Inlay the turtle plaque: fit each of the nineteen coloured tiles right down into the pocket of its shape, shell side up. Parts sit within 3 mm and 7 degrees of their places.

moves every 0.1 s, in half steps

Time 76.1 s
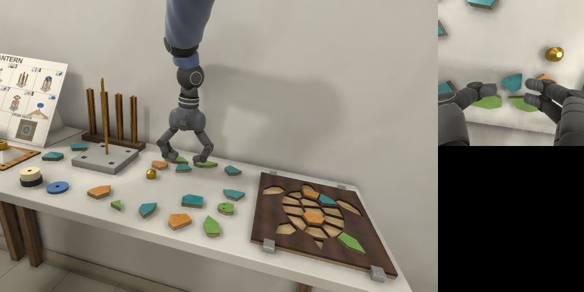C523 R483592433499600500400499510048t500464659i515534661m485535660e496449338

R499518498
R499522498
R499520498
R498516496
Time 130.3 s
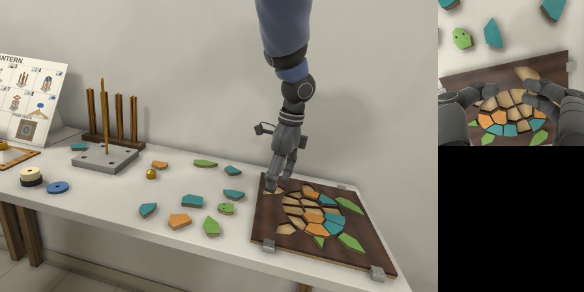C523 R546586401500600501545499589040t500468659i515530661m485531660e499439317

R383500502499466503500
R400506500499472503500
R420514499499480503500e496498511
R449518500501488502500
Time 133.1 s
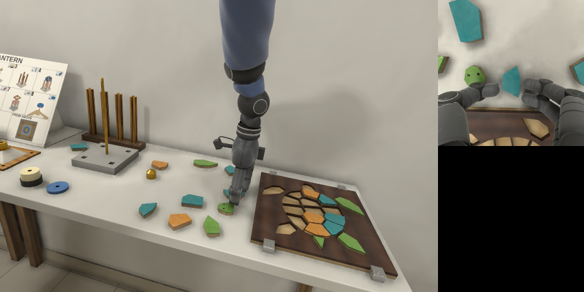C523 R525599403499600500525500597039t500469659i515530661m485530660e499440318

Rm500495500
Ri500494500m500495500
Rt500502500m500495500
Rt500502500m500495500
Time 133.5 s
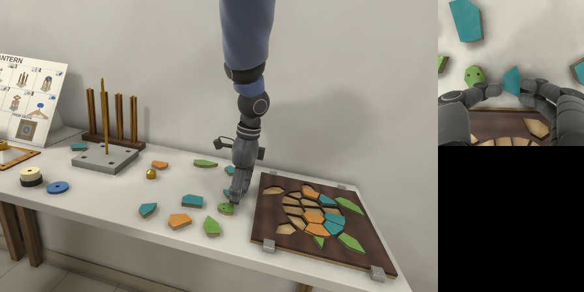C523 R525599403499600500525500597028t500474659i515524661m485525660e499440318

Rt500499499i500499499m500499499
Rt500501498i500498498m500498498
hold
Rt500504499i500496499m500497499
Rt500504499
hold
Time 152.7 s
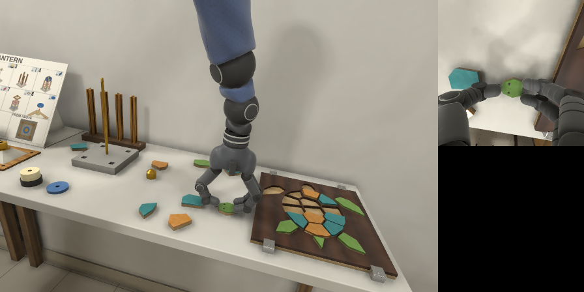C523 R516599387499600500600501493034t500471658i515529660m485528660e476418336

R499470498500502500500
R509454505500512500500
R524448513500526500500
R550454525500540500500
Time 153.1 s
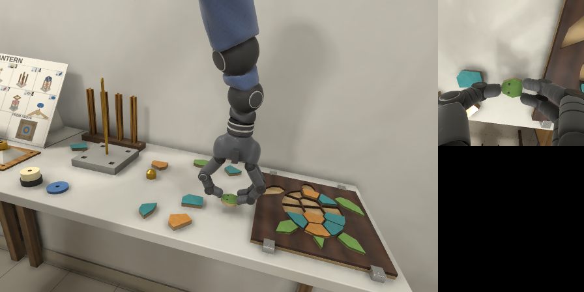C523 R519591389499600500599501484034t500471658i515529660m485528660e474414333

R573468536500552500500
R585484543500562500500
R589492546499566498500
R586496545499570498500
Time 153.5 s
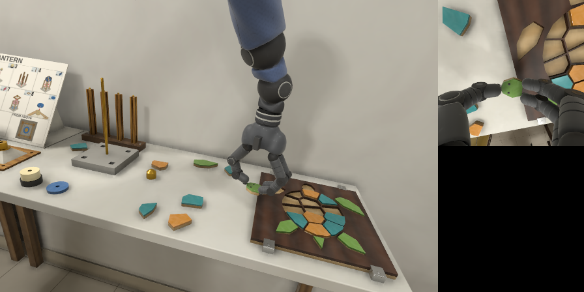C523 R536587398499600500583501444034t500471658i515529660m485528660e482422331

R584496544501570497500
R583496542501570497500
R584494544501570497500
R585496543501568497500
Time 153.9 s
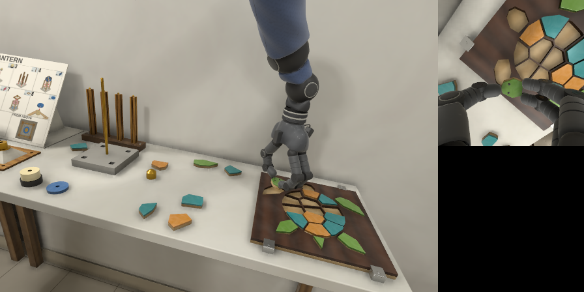C523 R553587406499600500548501413034t500471658i515529660m485528660e491436333

R585498543501566497500
R577498540501558497500
R569498536501550497500
R561502533501542497500
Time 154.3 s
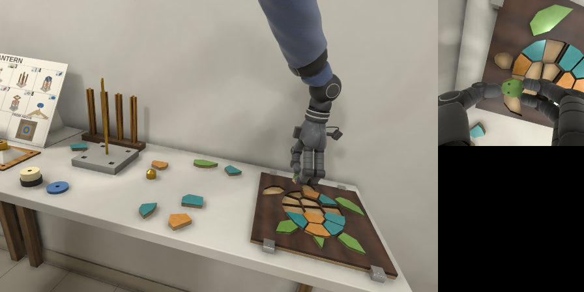C523 R572587416499600500499500400034t500471658i515529660m485528660e495451340

R556510528502536499500
R545516523502528499500
R523522511502516499500e501554533
R505518502501508497500
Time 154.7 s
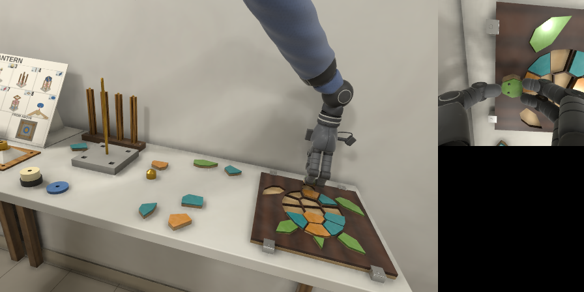C523 R582591421498600500478500402034t500471658i515529660m485528660e496463348

hold
R496498497
R496496497502498499500
hold
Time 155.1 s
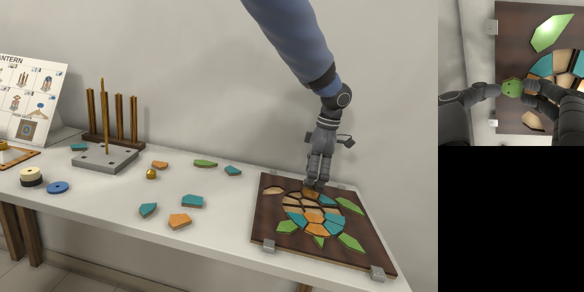C523 R582592421499600501477500403034t500471658i515529660m485528660e496463348

hold
hold
hold
R495494498
hold
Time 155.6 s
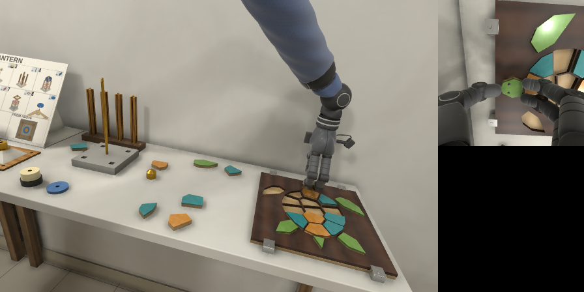C523 R582593421499600501477501403034t500471658i515529660m485528660e496463348

R496494497
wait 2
R496498497
R496502497500502500500
R496506497
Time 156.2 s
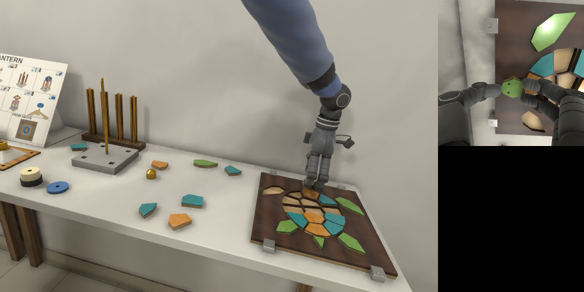C523 R582593421499600501477500403034t500471658i515529660m485528660e496463348

R498506496
R498506496
R496504497
hold
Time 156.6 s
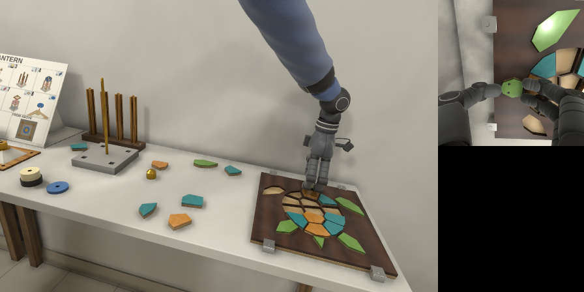C523 R582595421499600500477500403034t500471658i515529660m485528660e496465348

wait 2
Rt500501500i500498500m500499500
R497496499t500499500i500499500m500499500
Rt500498500i500502500m500502500
Rt500497500i500504500m500504500
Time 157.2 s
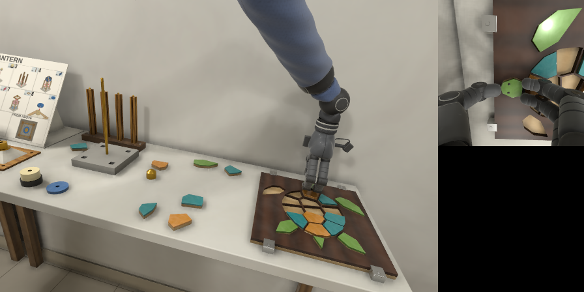C523 R582596421499600501477500403035t500471658i515528660m485528660e496465348

Rt500496500
hold
hold
hold
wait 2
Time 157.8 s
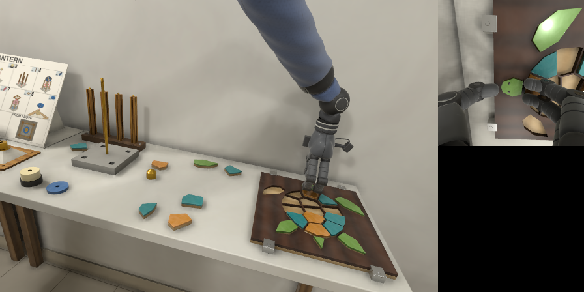C523 R582596421499600501477500403043t500467658i515532660m485532660e496465348

R496482495t500498500i500501500m500501500
R493468495
R475458490500498500500t500499500
R454458483
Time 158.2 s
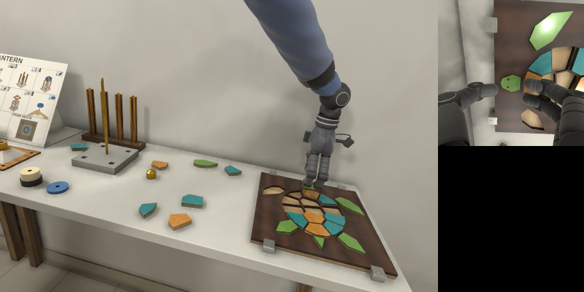C523 R580591421499600501477501403045t500465658i515533660m485533660e496460346

R435468476500498500500
R422480472500496500500e494450470
R411488468500496500500
R401492466498496501500
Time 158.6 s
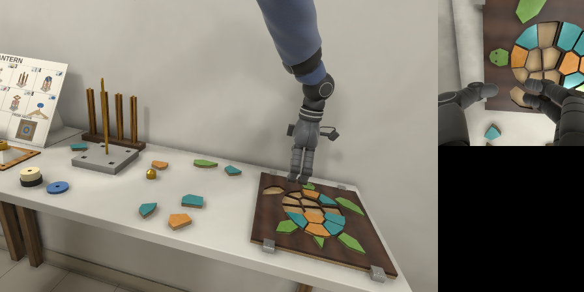C523 R567587416500600501479501402045t500465658i515533660m485533660e494445336

R390496462498496501500
R385498460498494501500
R380498459499494503500
R378496460499494503500
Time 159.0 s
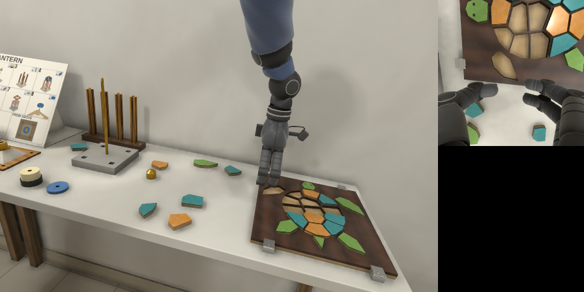C523 R540587408500600501483501401045t500465658i515533660m485533660e493433325

R380496459499494503500
R379496461499494503500
R381498460498494501500
R383498461498494501500
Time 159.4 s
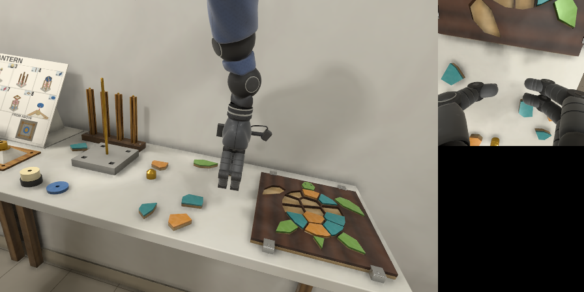C523 R515586400500600501488501401045t500465658i515533660m485533660e490425316

R388502461499494503500e492484488
R404508467
R422514473499498503500
R450520484
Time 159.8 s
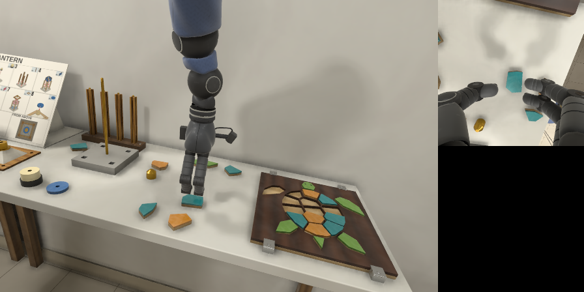C523 R494588393500600501491501400045t500465658i515533660m485533660e489422314

R473520491500498500500
R489512496
hold
R498496496
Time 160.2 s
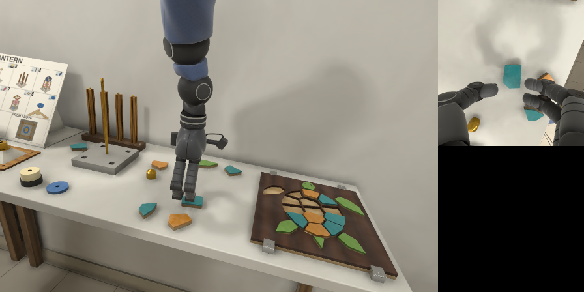C523 R491592392500600501491501400045t500465658i515533660m485533660e490424315

hold
hold
hold
R500498500
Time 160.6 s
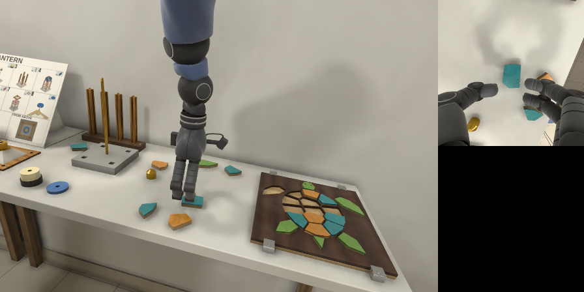C523 R491592392500600501491501400045t500465658i515533660m485533660e490423315

hold
R499498498
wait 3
R499506498
R499518498498500501500
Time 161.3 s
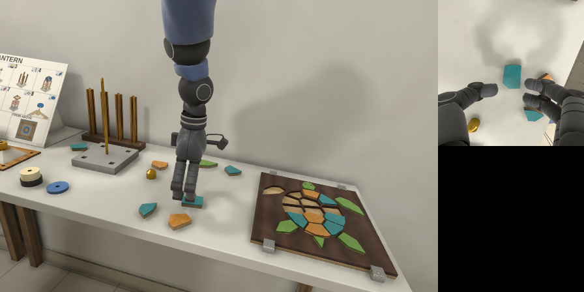C523 R491592392500600501491501400045t500465658i515533660m485533660e490424315

R499524498
R499522498
R498514496
R496508497
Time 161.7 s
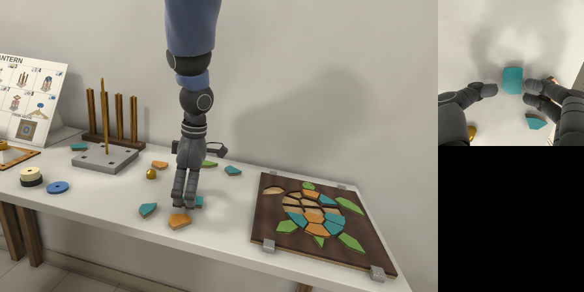C523 R492598392499600500491500400045t500465658i515533660m485533660e492428317

R496502497
hold
hold
Rt500506500i500496500m500496500
Rt500507500i500495500m500495500
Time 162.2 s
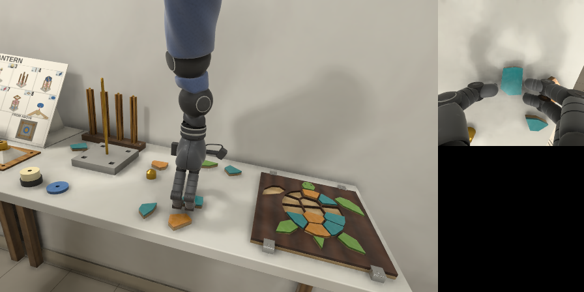C523 R491599392499600500491500400045t500466658i515533660m485533660e492429318

Ri500495500m500495500
Rt500503500i500495500m500495500
Rt500502500i500495500m500495500
Rt500498500i500500499m500499500
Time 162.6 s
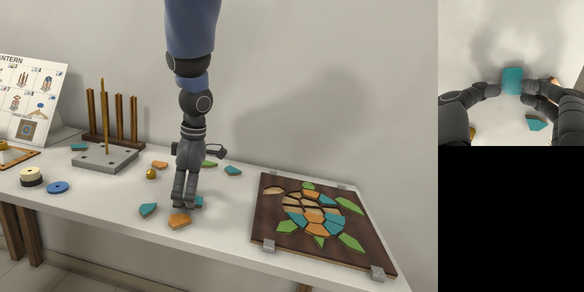C523 R491598392499600500491500400033t500472659i515527661m485528661e492429318

Rt500501499i500499499m500498499
hold
Rt500503499i500497500m500497499
hold
Ri500497499
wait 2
R499484498
